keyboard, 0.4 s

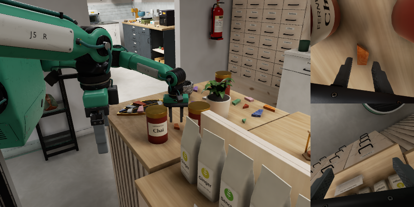R -138 293 492, 0 100 0, -16 0 99, 110. L 69 538 1003, 0 100 0, -100 0 7, 37. Base. Camera 581, -2 41 91, 100 5 0

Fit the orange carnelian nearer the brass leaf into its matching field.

L> d1 f1
